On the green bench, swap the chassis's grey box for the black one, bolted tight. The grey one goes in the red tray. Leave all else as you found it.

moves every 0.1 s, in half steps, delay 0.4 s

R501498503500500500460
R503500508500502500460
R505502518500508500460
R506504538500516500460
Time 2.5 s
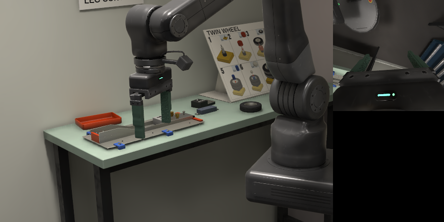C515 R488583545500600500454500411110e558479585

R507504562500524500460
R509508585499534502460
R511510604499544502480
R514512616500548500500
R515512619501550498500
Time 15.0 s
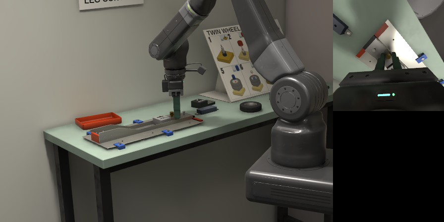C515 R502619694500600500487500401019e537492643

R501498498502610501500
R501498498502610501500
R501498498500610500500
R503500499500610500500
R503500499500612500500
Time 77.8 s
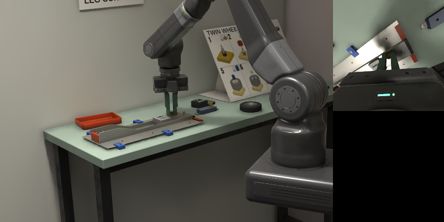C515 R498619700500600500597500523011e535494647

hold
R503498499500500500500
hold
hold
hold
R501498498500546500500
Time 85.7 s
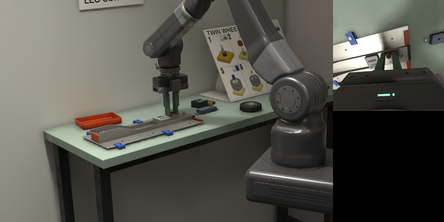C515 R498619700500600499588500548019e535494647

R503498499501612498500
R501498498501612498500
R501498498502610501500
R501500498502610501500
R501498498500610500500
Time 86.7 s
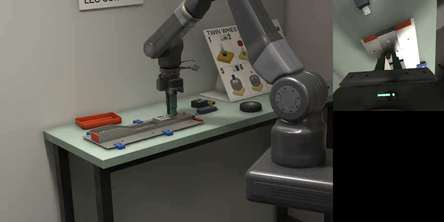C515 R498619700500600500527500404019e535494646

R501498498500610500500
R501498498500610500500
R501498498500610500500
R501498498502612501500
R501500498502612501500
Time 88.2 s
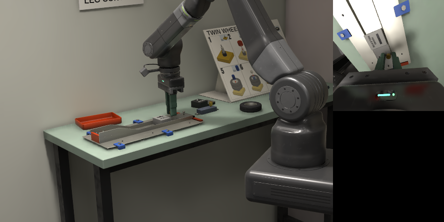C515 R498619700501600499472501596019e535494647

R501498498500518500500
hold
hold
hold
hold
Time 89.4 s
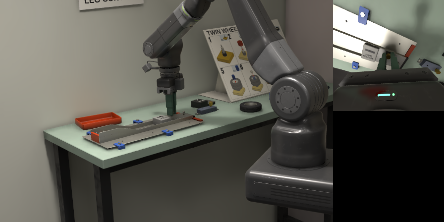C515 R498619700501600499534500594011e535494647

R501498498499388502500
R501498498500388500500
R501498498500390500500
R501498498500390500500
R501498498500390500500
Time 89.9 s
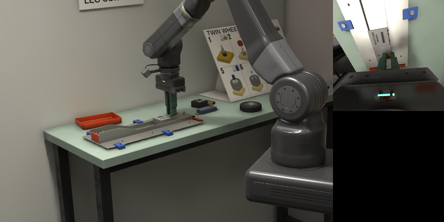C515 R498619700501600500437500577011e535494646

R501498498500390500500
R501498498500388500500
R501498498500388500500
R501498498500390500500
R501498498500390500500
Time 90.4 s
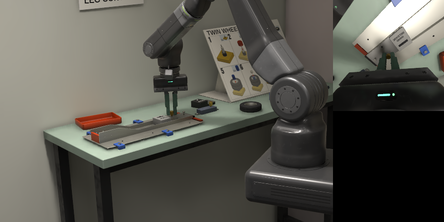C515 R498619700500600501401500484011e535494646

R501498498500390500500
R501498498500390500500
R501498498500388500500
R501498498500388500500
R501498498500390500500
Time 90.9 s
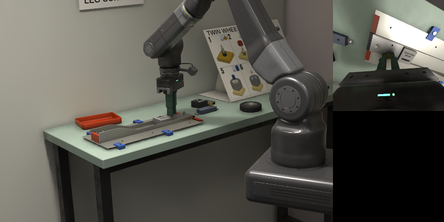C515 R498619700500600500464500407011e535494646

R501498498500390500500
R501498498500390500500
R501498498500390500500
R501498498500388500500
R501498498500392500500
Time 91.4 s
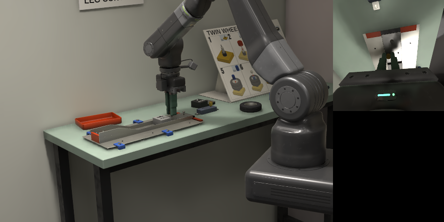C515 R498619700499600500563500422011e535494646

R501498498500410500500
R501498498500430500510
R501498498500458500508
R501498498500482500500
R501498498500494500500
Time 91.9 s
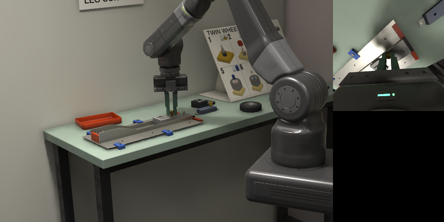C515 R498619700500600499599500514011e535494647

hold
hold
hold
hold
R501500498500540500500
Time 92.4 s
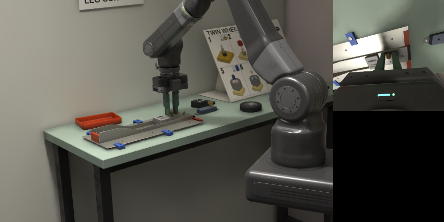C515 R498619700500600499588500548019e535494647

R501500498500582500500
R503498499502598501500
R504498497500598500500
R502498496500596500500
R501498498500596500500
R501498498500598500500
R501498498500598500500
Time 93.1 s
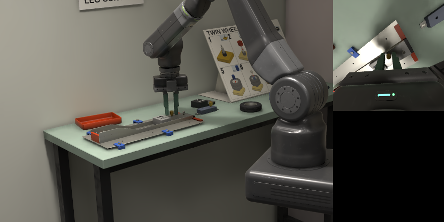C515 R498619700500600500600500502019e535494647

R501498498500598500500
R501498498500598500500
R501500498500598500500
R501500498500596500500
R503498499500596500500
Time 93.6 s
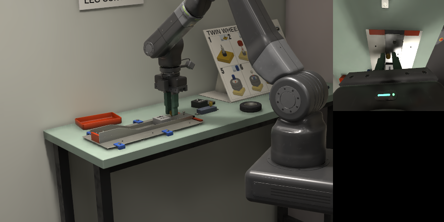C515 R498619700499600500562500422019e535494646

R503498499500596500500
R501498498500584500500
R501498498500566500481
R501498498500542500500
R501500498500520500500
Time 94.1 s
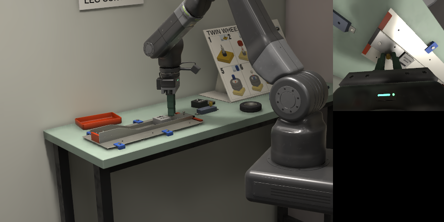C515 R498619700500600500475500403019e535494646

hold
hold
hold
hold
R501500498500458500500
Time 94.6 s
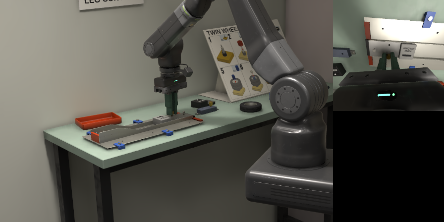C515 R498619700500600500430500429011e535494646

R501500498500418500500
R501500498500404500500
R501500498500402500500
R501500498500402500500
R501500498500402500500
R501500498500402500500
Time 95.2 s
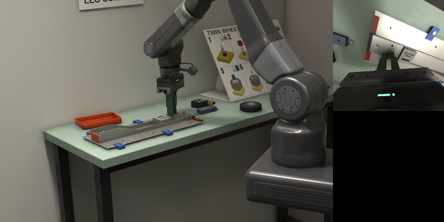C515 R498619700500600500462500407011e535494646

R501500498500402500500
R500500496500402500500
R500500496500402500500
R502500496500404500500
R502500496500404500500
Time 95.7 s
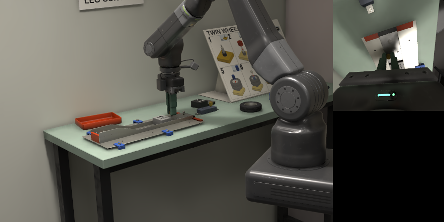C515 R498619700500600500543500410011e535494646

R502500496500402500500
R502498496500404500500
R502498496500416500500
R502496496500434500500
R502494496500460500500
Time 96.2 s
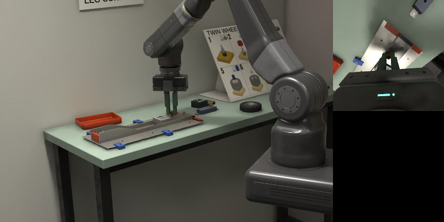C515 R498619700500600500599500488011e535494646

R502494496500482500500
R502496496498494499500
R502496496
R502496496500500500500
hold
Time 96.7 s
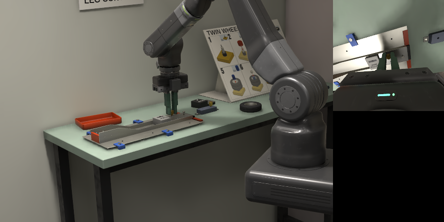C515 R498618700500600500588500547011e535494646

hold
R504486497
R504476497498504499500
R505466498500512500500
R509462504500520500500
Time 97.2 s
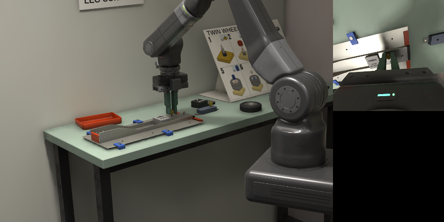C515 R498618700500600500587500549011e535494646

R525470521500528500500
R545482540500532500500
R566492557500538500500
R579496566500542500500
R579498566501540498500
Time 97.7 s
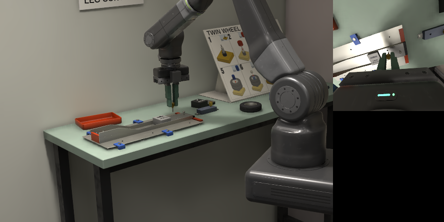C515 R499611701500600500592500539011e539491644

R571500560501536498500
R556506545501532498500
R541510534502528501500
R522512518502520501500
R509514504501514498500
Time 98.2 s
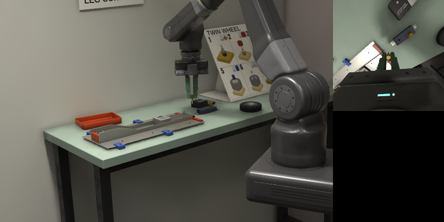C515 R518609717500600499600500504011e546491651

R503508499
R501500498500502500500
hold
hold
hold
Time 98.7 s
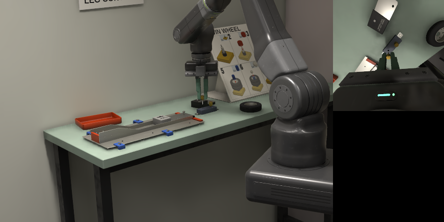C515 R525613724500600499599500484011e549494658

hold
hold
R500498496
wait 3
R501500498
R501504498
R501506498
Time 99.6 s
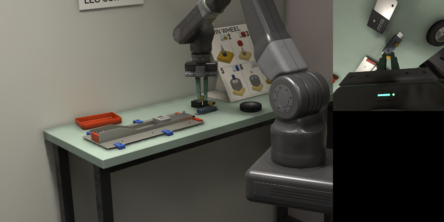C515 R525613724500600499599500483011e549494658

R500508500
R500508500
R501508498
R502506496
R502508496
R501508498
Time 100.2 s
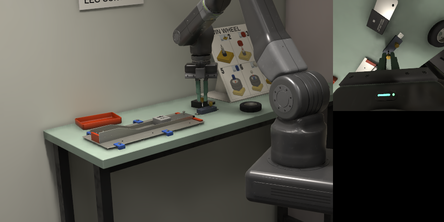C515 R525615724500600499599500483011e548495659

R501508498
R499508497
R500508496
R502508496
hold
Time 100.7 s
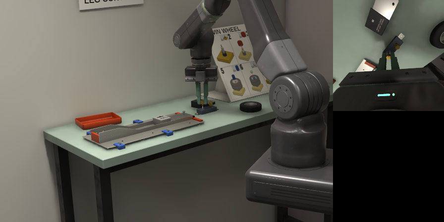C515 R525617724500600499599500483011e547496660

R501502498500500500511
hold
hold
hold
hold
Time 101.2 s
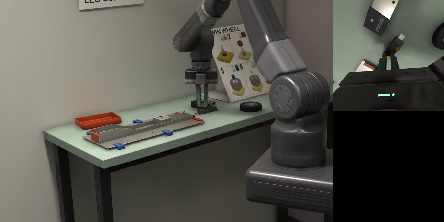C515 R525619724500600499599500483011e547497661

hold
hold
hold
hold
hold
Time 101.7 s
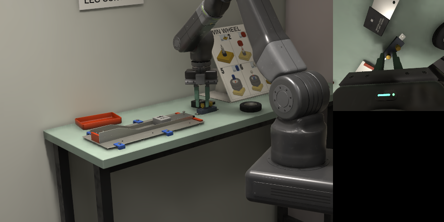C515 R525620724500600499599500483022e546497661

hold
R501488498
R502478496502502501540
R498470495502508501540
R494470490500514500540
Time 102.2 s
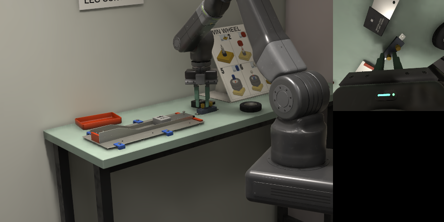C515 R525620724500600499599500483022e546497661

R478478476500520500540
R460486458500524500523
R441492439500532500500
R429496427500538500500
R422498419500544500500
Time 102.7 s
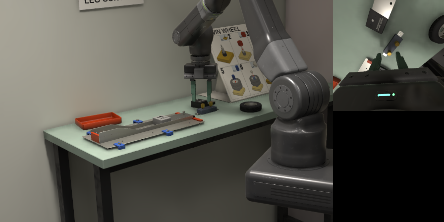C515 R524614723500600500597500478041e548494658

R421498416500546500500
R426498423499542502500
R437500433499536502500
R451502447500530500500
R460502458500522500500
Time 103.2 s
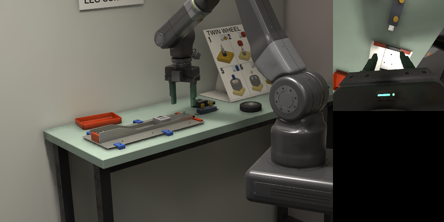C515 R506613705500600500583500444064e542492648

R477506475499516502500
R491508487499512502500
R498506495500508500500
hold
hold
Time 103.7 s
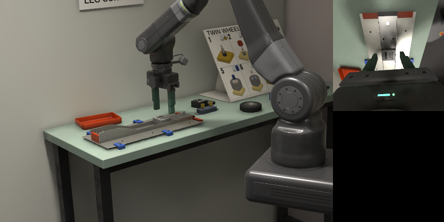C515 R492613691500600500565500424064e535491639

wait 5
R502498501
hold
hold
hold
R501510498
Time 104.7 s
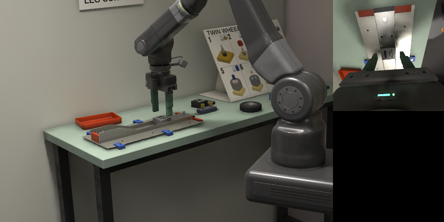C515 R490615689500600500560500420064e534492639

R501520498
R501522498
R503516499
R503510499
hold
R501500498
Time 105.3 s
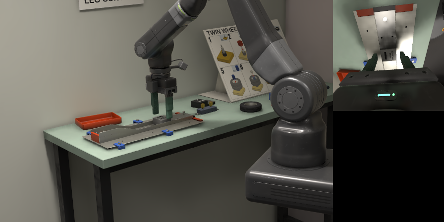C515 R490617690500600500560500420064e533493640

R501500498500500500460
R501500498500500500460
R501498498500500500460
hold
R503498499499500502460
R503500499499500502490
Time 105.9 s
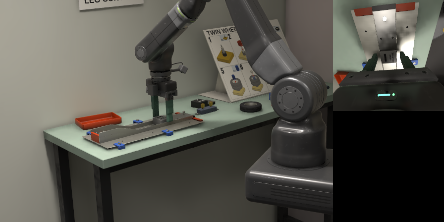C515 R490620690500600500560500420064e532494641

R501500498500500500490
R501500498501500498490
R501500498500500500500
hold
hold
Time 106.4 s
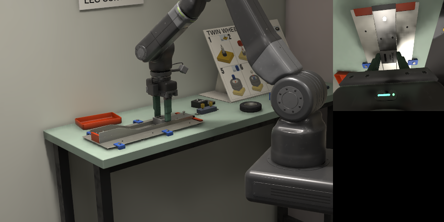C515 R490620690499600500560500420046e532494641

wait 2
R493498492
R483498485
R469498476
R461498470
R461498470
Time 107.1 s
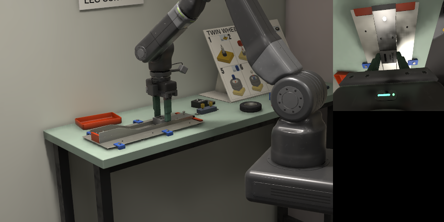C515 R490620690500600500560500420046e532494641

R469494473
R482480482500502500500
R493466492500510500500
R496462498500538500500
R497466501500566500500
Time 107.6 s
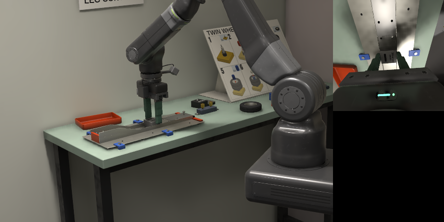C515 R482620684500600500560500420046e528495638

R489474508500582500500
R477482515500586500500
R463490524500588500500
R455494529500588500500
R451496532502586501500
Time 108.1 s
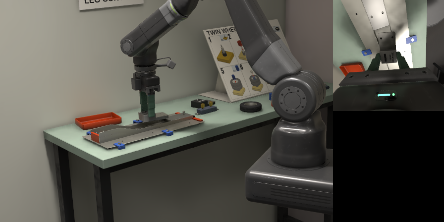C515 R479612681500600500536500407046e530492635

R454498531502584501500
R455498529501586503500
R457498528499588502500
R458498526500588500500
R458498526500588500500
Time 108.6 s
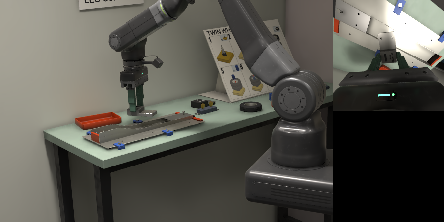C515 R468610688500600500456500410046e525497638

R455498527502588501500
R457498528502588501500
R457500528500588500500
R457500528499588502500
R458504526501588503500
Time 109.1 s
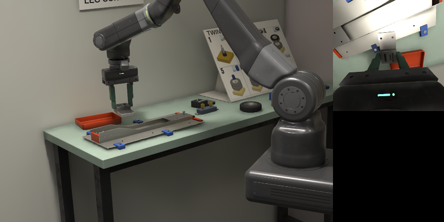C515 R457609695500600500407500463046e517505643

R463508524502586501500
R474512516500578500500
R485516508500568500500
R494514504500550500500
R500510500500530500500
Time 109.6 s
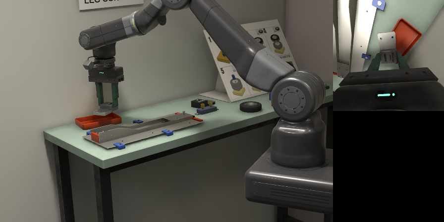C515 R444610704500600500414500551046e509516648

hold
R503500499502504501500
R501498498
hold
hold
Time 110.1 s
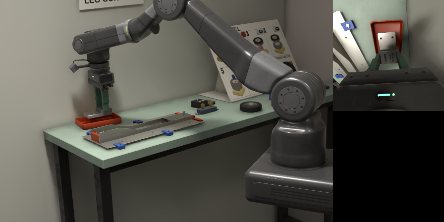C515 R439614707501600500452501588046e505522650

hold
R503506499
R503514499
R503520499
R503522499
R501516498
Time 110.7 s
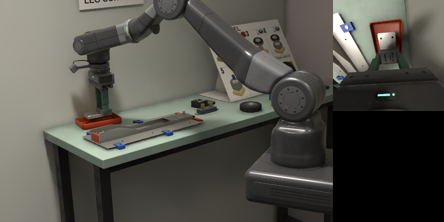C515 R439614707500600500455500589046e505521650

R500510500
R501506498
R503504499500500500510
hold
hold
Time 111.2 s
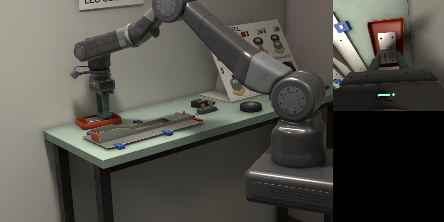C515 R440619707501600500455500589046e504523651

hold
hold
hold
hold
hold
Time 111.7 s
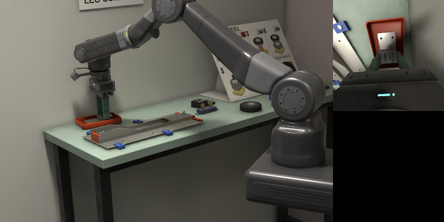C515 R440620707500600500455500589049e503524651

R501488498
R501474498500500500508
R503464499500498500500
R510462503500496500500
R530470512500494500500
R553482524500492500500
R580490537499492502500
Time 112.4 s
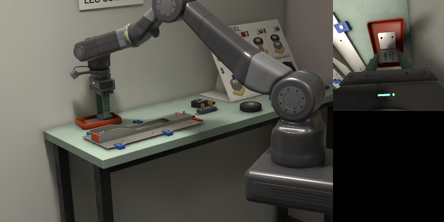C515 R440618707501600500455500589056e504523651

R599496544500492500500
R609496550500490500500
R611498551500490500500
R613498551500490500500
R614498550501488498500
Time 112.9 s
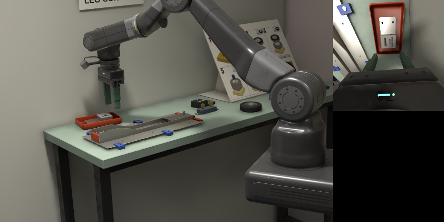C515 R450612712500600500450500587064e511516652

R612498549501488498500
R612498549500490500500
R613498551500490500500
R611498551501488498500
R604498547501490498500
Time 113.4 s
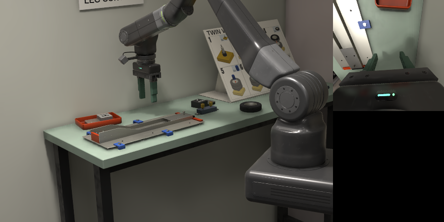C515 R481612726500600500442500581064e526507659

R593498542500492500500
R577504534500492500500
R559508525501494498500
R534512512501496498500
R514514503500496500500
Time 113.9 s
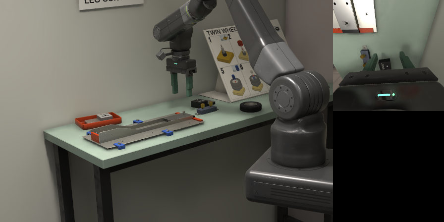C515 R511612740500600500434500575064e540504667

R505508498
hold
R501498498
hold
hold
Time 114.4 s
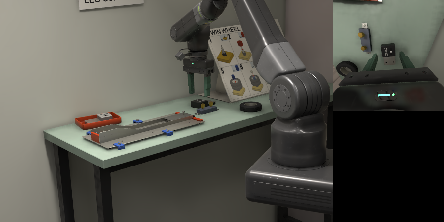C515 R524615746500600500430500571064e546505672

hold
hold
hold
R500498496
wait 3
R501504498
R501512498
R501522498
